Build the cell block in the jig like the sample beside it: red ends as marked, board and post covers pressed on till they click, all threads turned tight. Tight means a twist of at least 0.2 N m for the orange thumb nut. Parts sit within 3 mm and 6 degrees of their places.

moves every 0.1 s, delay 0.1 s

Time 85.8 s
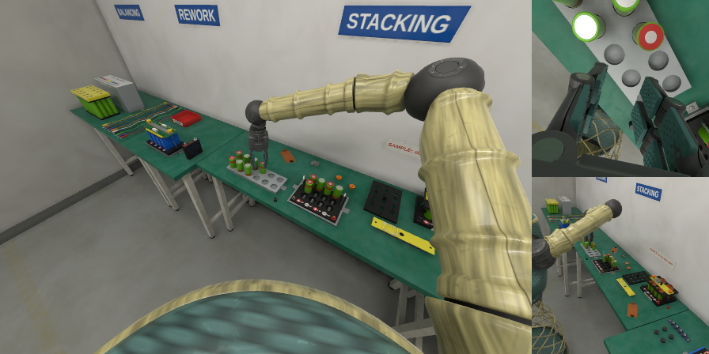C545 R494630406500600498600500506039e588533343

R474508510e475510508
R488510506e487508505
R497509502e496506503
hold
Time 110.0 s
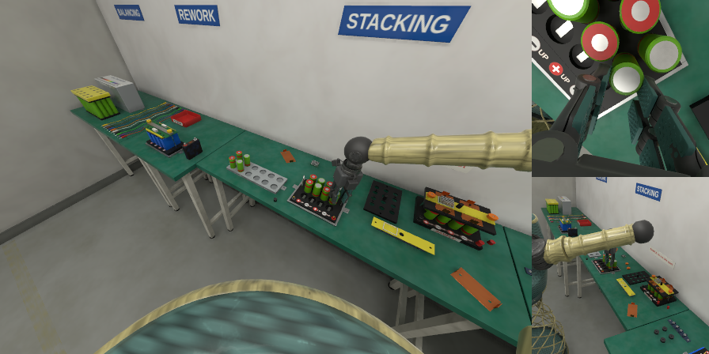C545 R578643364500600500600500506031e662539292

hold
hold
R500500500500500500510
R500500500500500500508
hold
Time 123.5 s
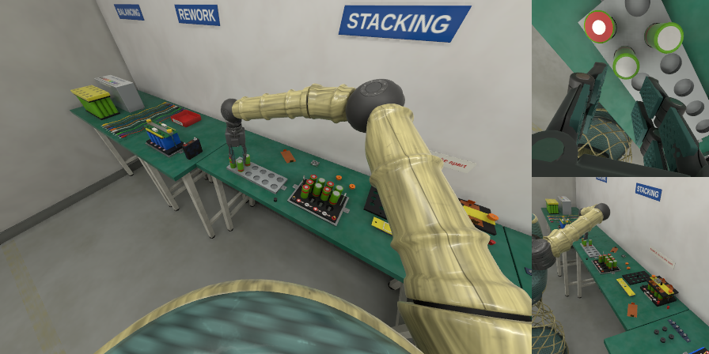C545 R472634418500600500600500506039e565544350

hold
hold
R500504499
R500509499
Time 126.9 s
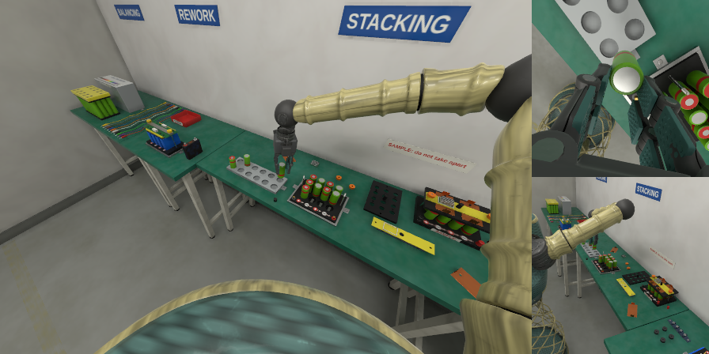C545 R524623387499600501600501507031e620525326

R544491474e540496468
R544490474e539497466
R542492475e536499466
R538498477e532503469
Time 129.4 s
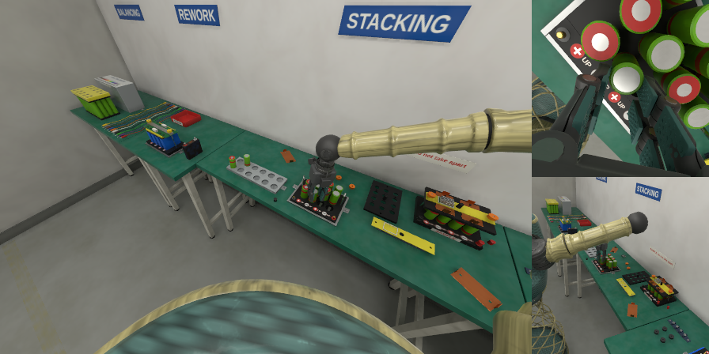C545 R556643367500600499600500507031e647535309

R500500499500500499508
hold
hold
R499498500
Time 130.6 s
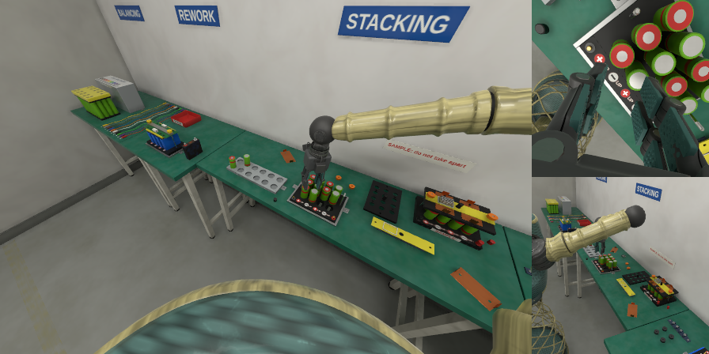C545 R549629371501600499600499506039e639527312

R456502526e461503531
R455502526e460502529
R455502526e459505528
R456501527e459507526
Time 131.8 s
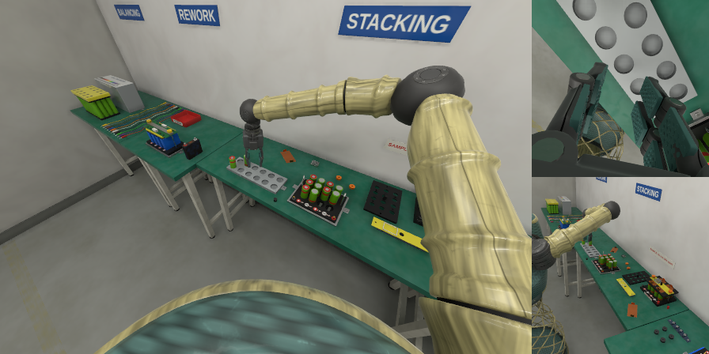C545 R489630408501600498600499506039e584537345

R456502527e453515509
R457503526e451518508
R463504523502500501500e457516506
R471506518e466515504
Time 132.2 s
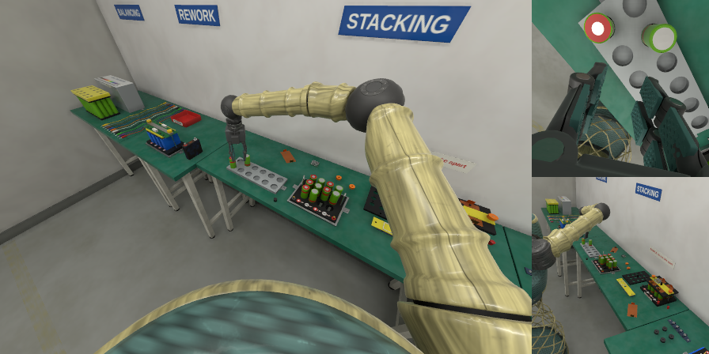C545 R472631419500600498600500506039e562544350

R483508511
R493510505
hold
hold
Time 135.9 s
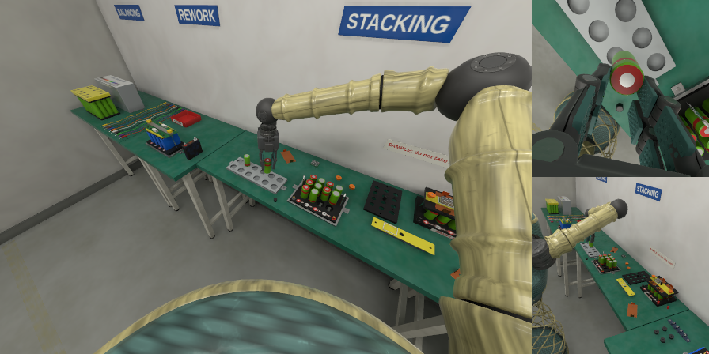C545 R509624396500600501600500506031e605529335

R545491473e543491472
R545491473e542493471
R545491473e542494469
R544491473e541495467
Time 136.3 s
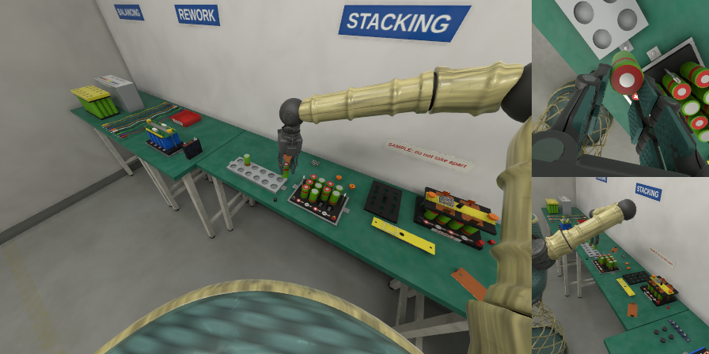C545 R525621385500600501600500506031e624525323

R544491473e540497465
R544491473e539499464
R544492473e539501462
R542496474e536504463
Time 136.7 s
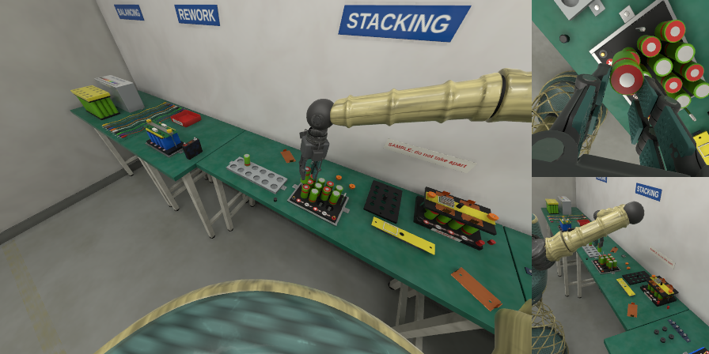C545 R547617372500600500600500506031e642523308

R538502477e531507467
R526519484e521512482
R514534492e511516497
R505541497e503516507
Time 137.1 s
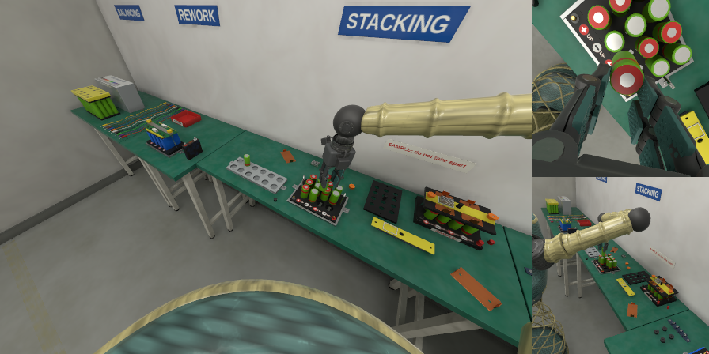C545 R562619362500600500600500506031e655527295

R501537500e501515509
R500526500
R500514500
R500506499
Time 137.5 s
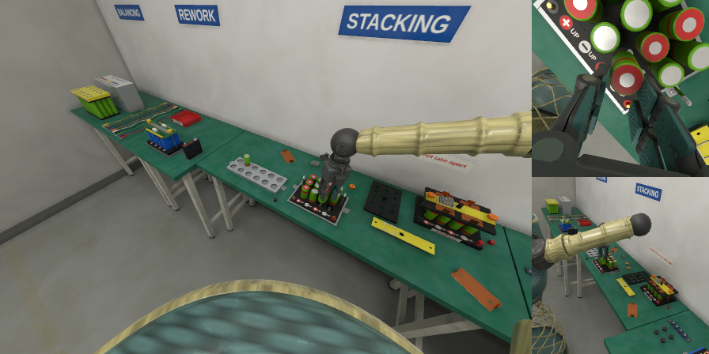C545 R564635361500600500600500506031e655533298

hold
R499499500
hold
hold
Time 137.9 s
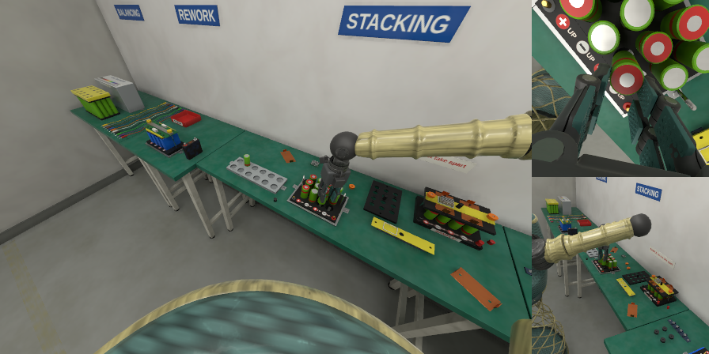C545 R564636361500600500600500506031e655534298

hold
R500504500500500499500
R500509501500500498500
R499511501
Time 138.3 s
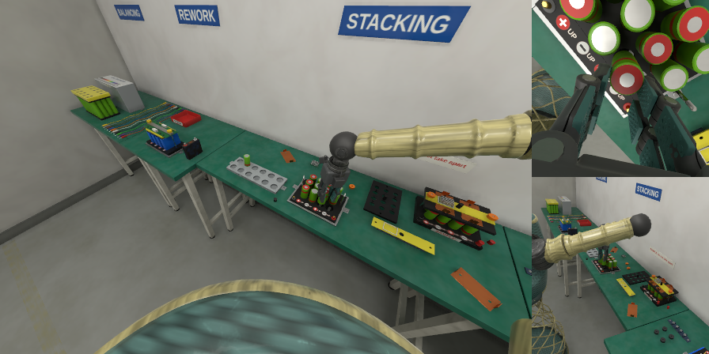C545 R564637361501600500600499506031e655534299

R499511500
R500510499e500507503
R500508500e501506502
R500505500e499503502
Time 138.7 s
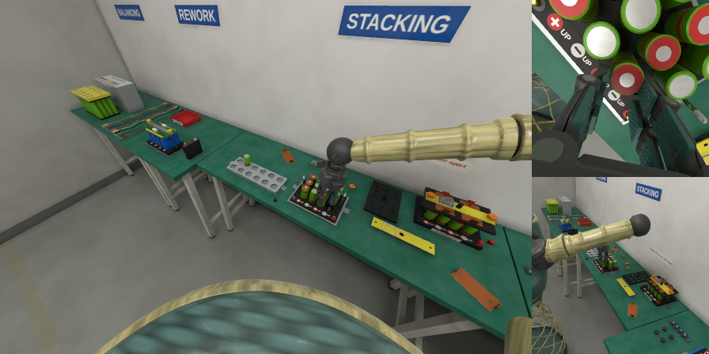C545 R564642362502600500600498506031e654536301

R499501500e499500501
Re500501500
hold
R500500500500500500510
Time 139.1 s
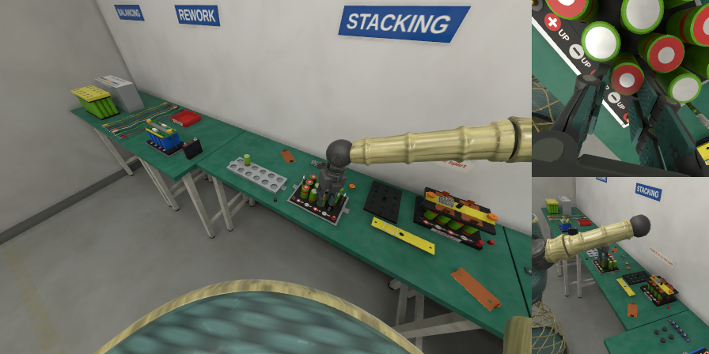C545 R564643362502600500600498506031e654536302

R500500500500500500508
hold
hold
R500498500
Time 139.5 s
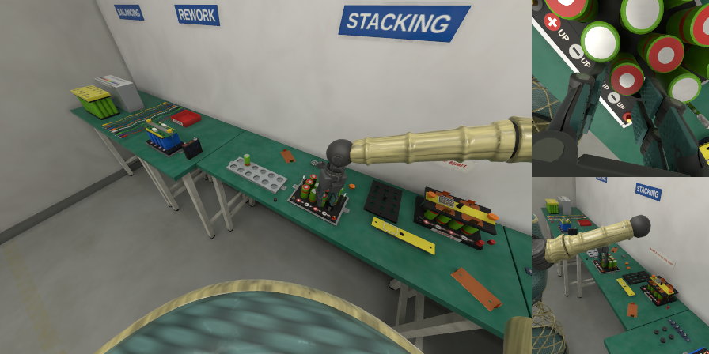C545 R564643362502600500600498506039e654536302

R499491500
R498482500
R495471503e498488496
R489465508e493486501
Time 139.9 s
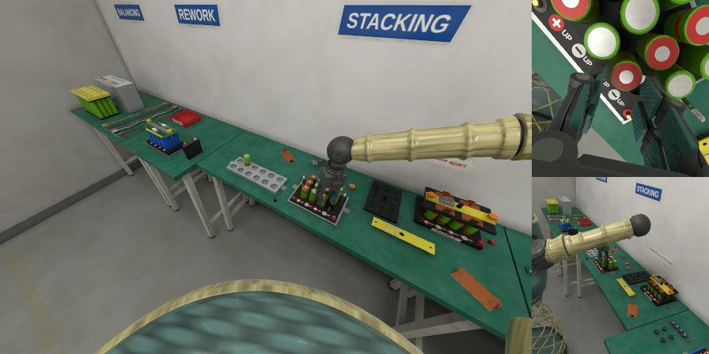C545 R563639362502600500600498506039e654534300

R476474519e480487516
R464489528e468492531
R458498533e463497537
R456500533e461500537
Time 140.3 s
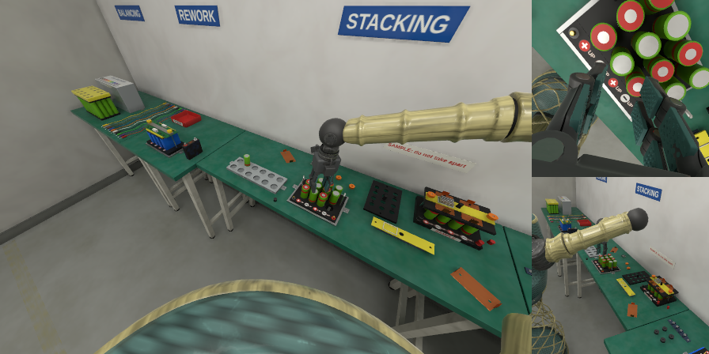C545 R554629370502600500600498506039e646529307

R457501533e460502535
R457502534501500501500e460504533
R456502534e459505531
R456502534e458506529
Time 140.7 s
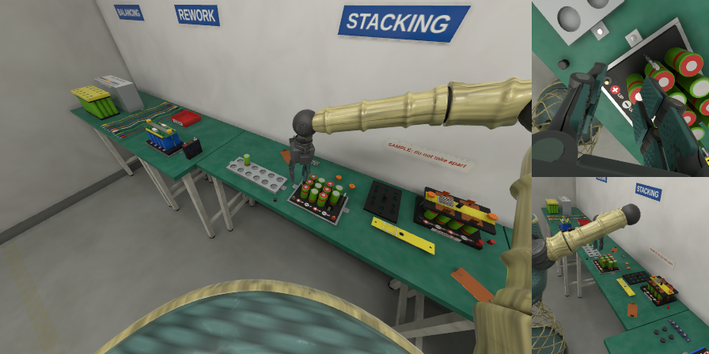C545 R535629385502600499600498506039e628530323

R457501534e458508527
R457501534e458509525
R457501534501500501500e457510523
R457501534e456510521
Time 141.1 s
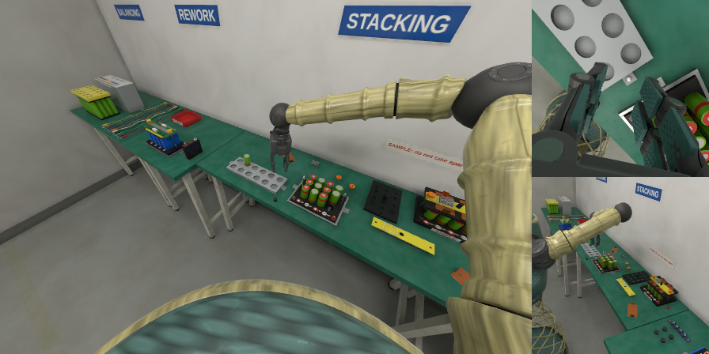C545 R517630400502600499600498506039e609533336

R457502533e455513520
R457502534e453515519
R457502534501500501500e452516517
R458501533e451515514
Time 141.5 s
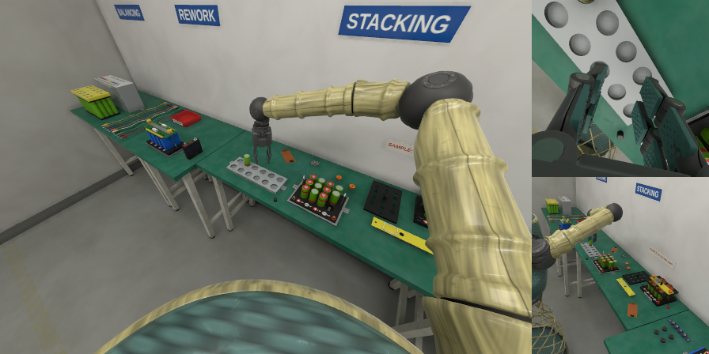C545 R498630415501600499600499506039e589539345

R463503530e455516511
R469505525e460516509
R482509515
R493511507
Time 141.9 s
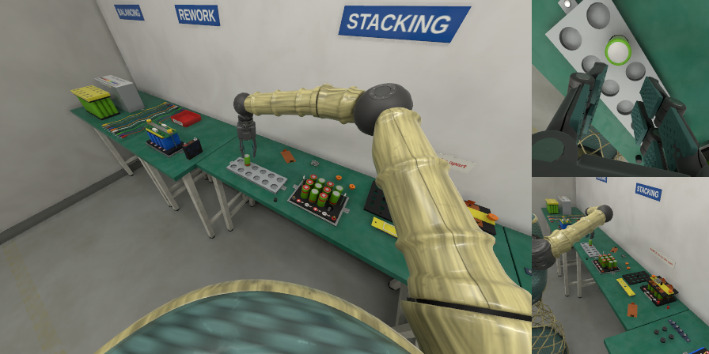C545 R482632428500600499600500506039e569546350

R499507502
hold
hold
R501505500
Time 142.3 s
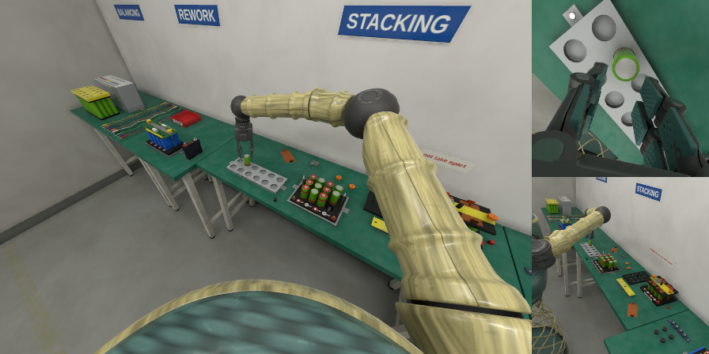C545 R480635430500600500600500506039e565548351

R501510501
R500516501
R500518501e501512502
R500515500500500501500
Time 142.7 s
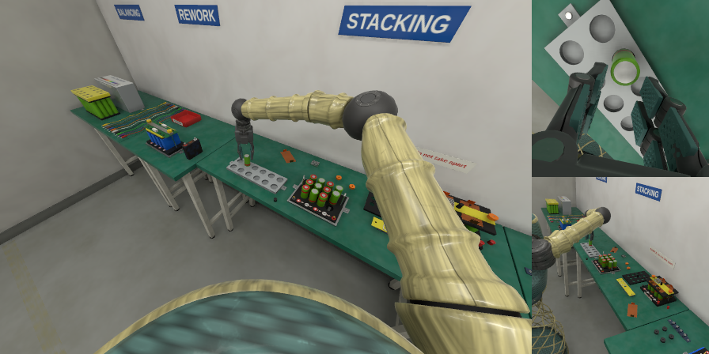C545 R480639430500600500600500506039e565550351

R500509500
R500504500
hold
hold
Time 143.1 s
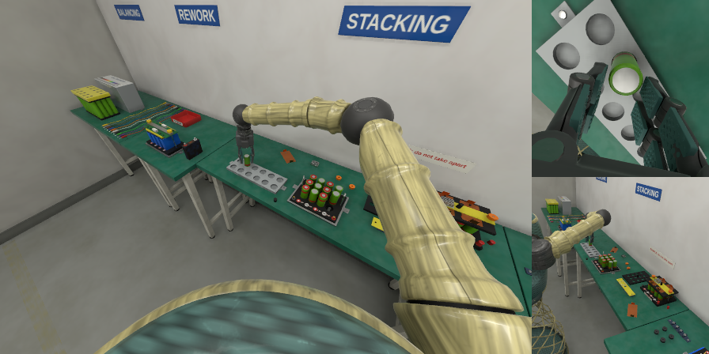C545 R480644430499600500600501506039e565554352

R500499499500500500482
R500500499
R500500500
hold
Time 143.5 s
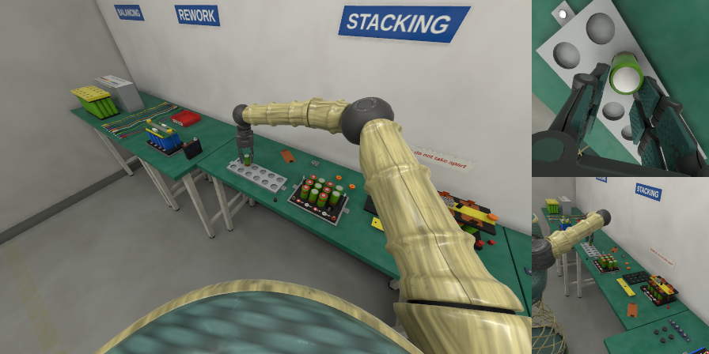C545 R480644430499600500600501506031e566554352

hold
hold
R501492499
R503482497
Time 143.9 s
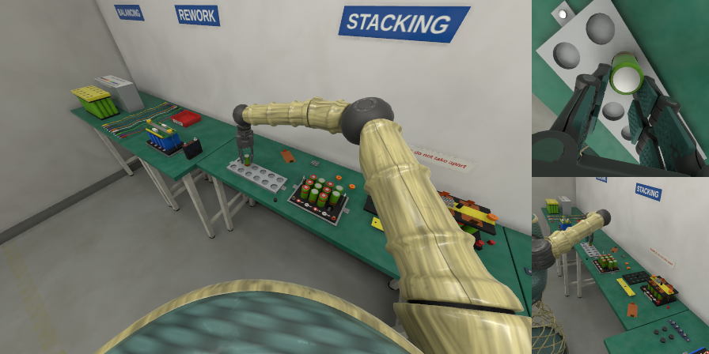C545 R480644430499600500600501506031e566554352

R513473489e520480494
R525471480e534476491
R536477473e545475488
R541485468e550477485
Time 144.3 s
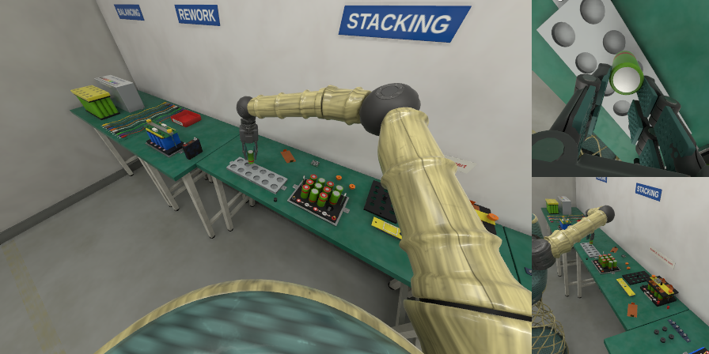C545 R486634425499600501600500506031e574545349

R543490466e550480483
R543490466499500499500e549483481
R544489466e548484479
R543489466e546484477
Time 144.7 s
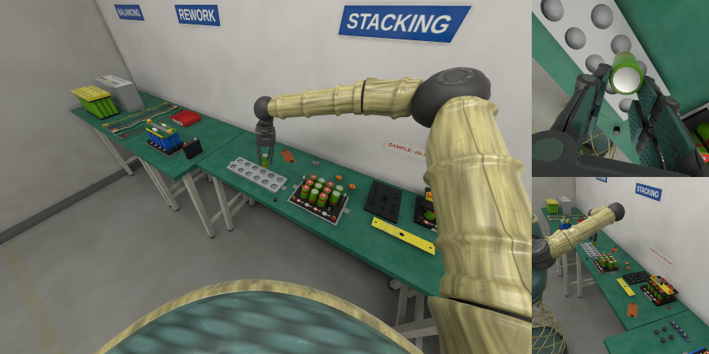C545 R506628409500600501600500506031e596536342

R543490465e546485474
R543490465e546488472
R543489466e545490471
R543490466e544491469
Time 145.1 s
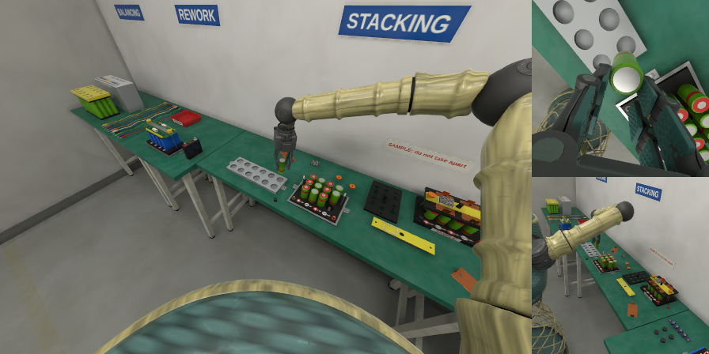C545 R522624396500600501600500506031e616530330

R543490466e543491466
R543490466e542494464
R544489466e541495462
R544490465e541497460
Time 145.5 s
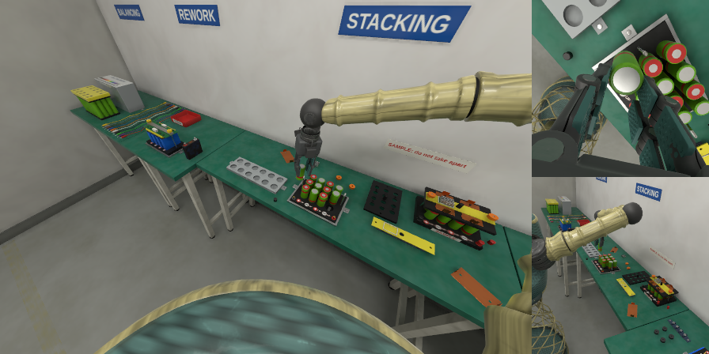C545 R543619379499600501600501506031e635526315

R543489465e540500458
R542490466e538502457
R541493468e535505457
R538499471e531508461
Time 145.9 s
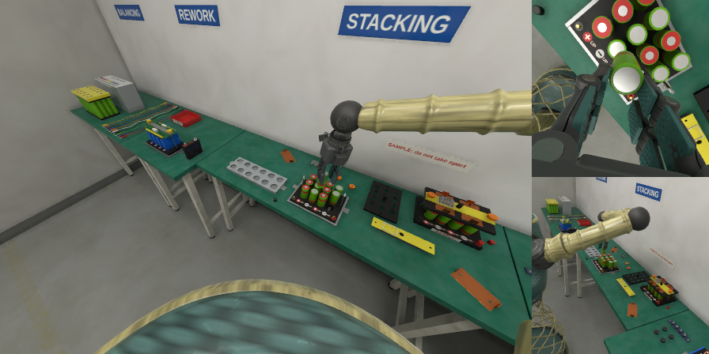C545 R559615365499600501600501506031e653526297

R527517479e522514476
R515535488e512517493
R506544496e504518506
R501541499e501517510
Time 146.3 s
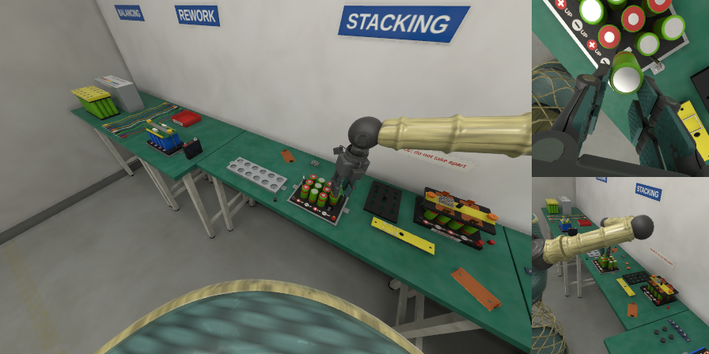C545 R572625356500600500600500506031e663532286

R499530499
R499517499
R499507500
hold
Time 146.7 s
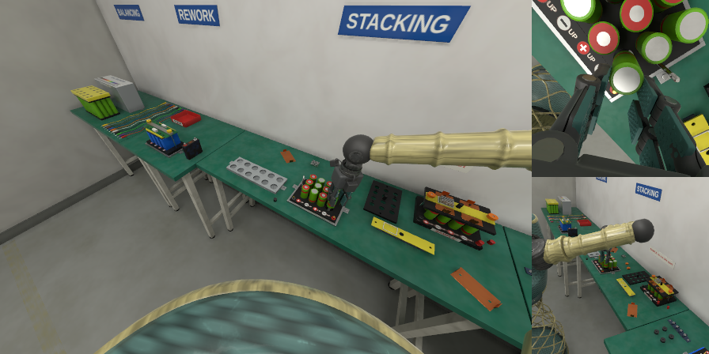C545 R572636356500600500600500506031e663537289

hold
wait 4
R499498500
hold
hold
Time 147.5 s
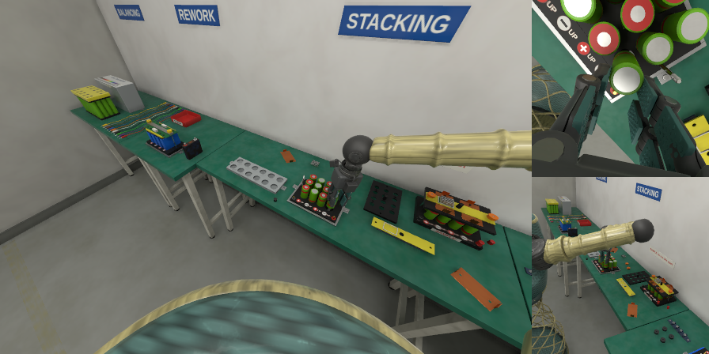C545 R572636356500600500600500506031e663537289

hold
R500505500
R500510500
R500511500
R500510500
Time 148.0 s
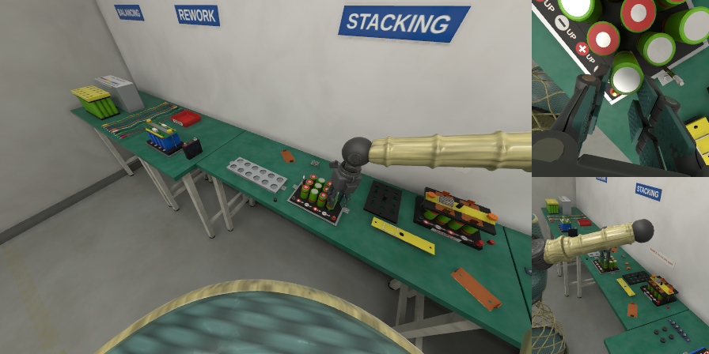C545 R572639356500600500600500506031e662538290

R500510500
R499508500e500506503
R499504500
hold
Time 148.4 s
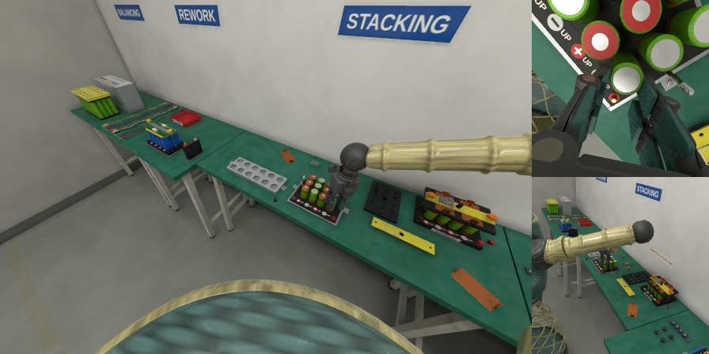C545 R572643356500600500600500506031e662540292

R500500500500500500500
hold
R500500500500500500510
R500500500500500500508
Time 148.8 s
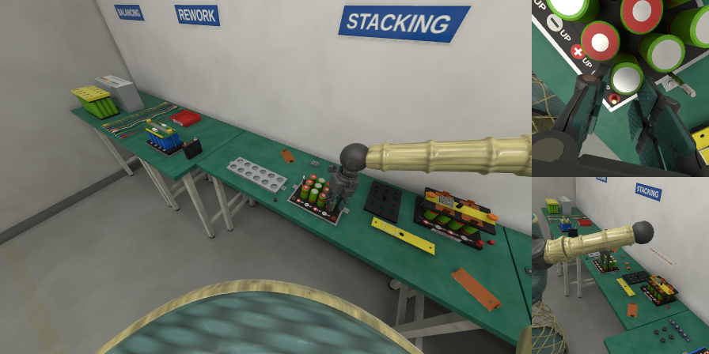C545 R572643356500600500600500506031e662540292

hold
hold
R499499500
R499492499
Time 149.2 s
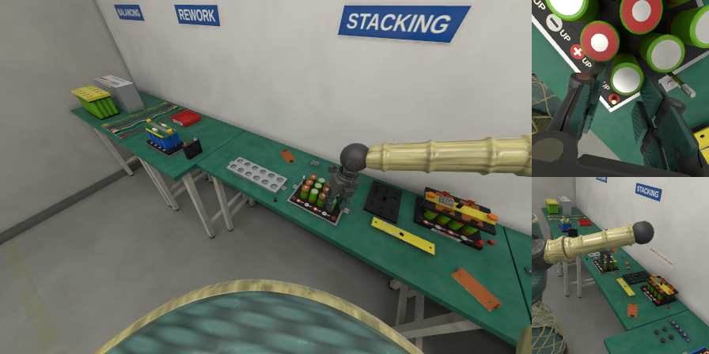C545 R572643356499600500600501506039e662540292

R500483499
R502470500500499499500e503490490
R506463502500497499500
R519471505500493500500
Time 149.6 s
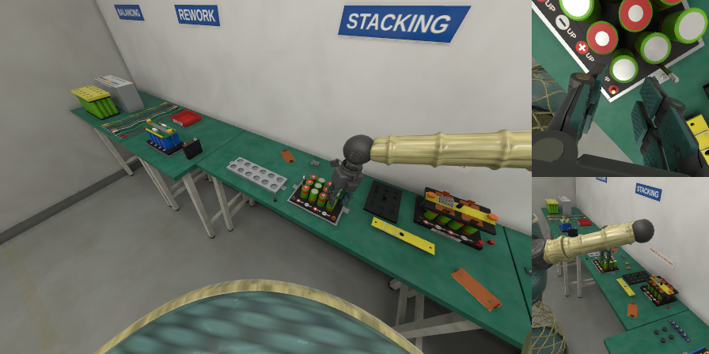C545 R572636356500600500600500507039e663537289

R532486509499488500500
R541500511499484500500e516513479
R545507513500483500491e517518479
R545509513500482500500e515518481
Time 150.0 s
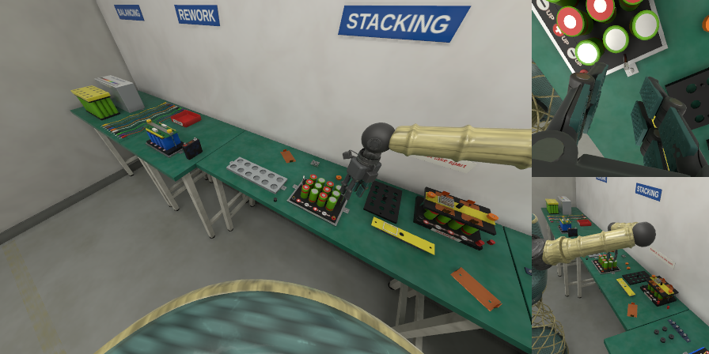C545 R587629360500600499596500527039e668538280

R544508512500482500500
R545508512501482499500
R545508512501482499500
R545508513500482499500e509514487
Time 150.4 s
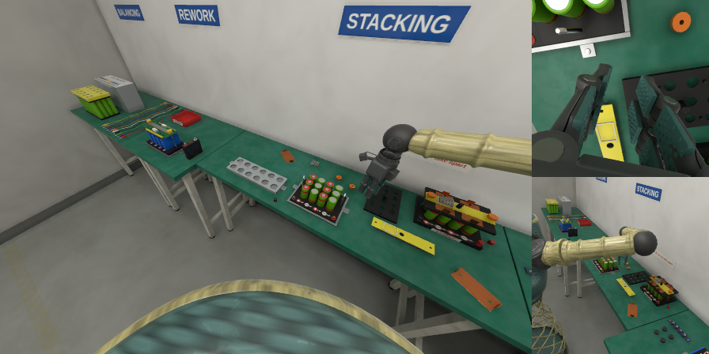C545 R607633365499600500585501552030e674544271

R545509513500483499500
R545509513500483500500
R543509512501482500500
R536513510501485499500
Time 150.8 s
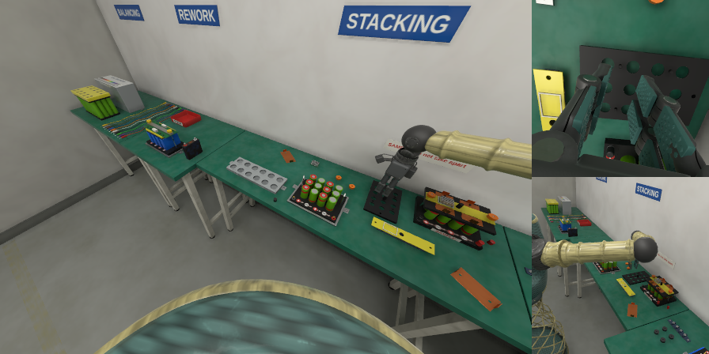C545 R628637371499600499568501573030e677550266

R528517508501489499500e503511498
R516517505500493499500
R506513502
R500506500
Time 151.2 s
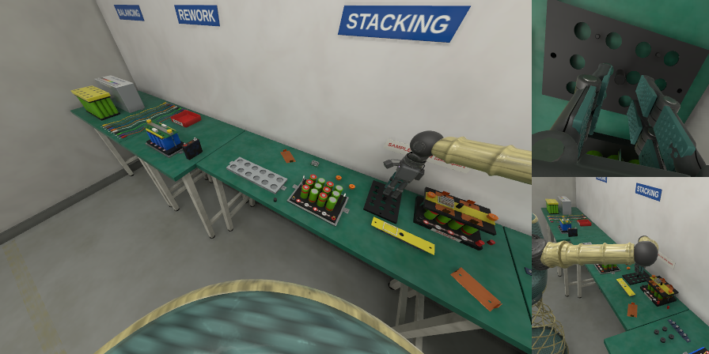C545 R638644373500600499557501582030e678554265

R498501500
hold
hold
R497504500
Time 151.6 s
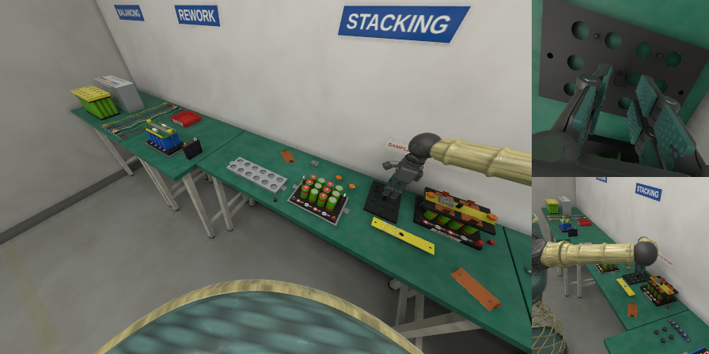C545 R638645373500600500557500582030e678554266

R495509500
R496516500
R498519500
R500516499
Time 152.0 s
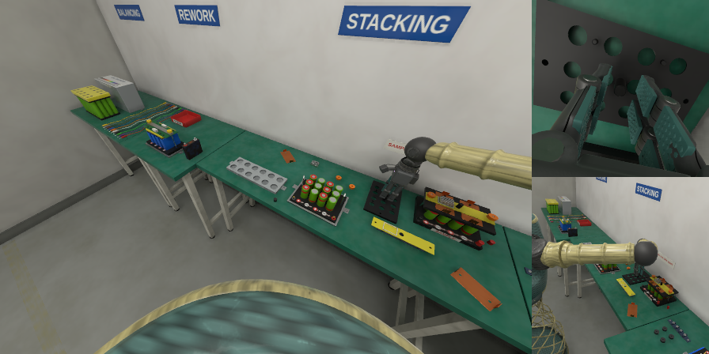C545 R637651374500600500557500582030e678554267

R500511499
R499505500501499500500
hold
hold
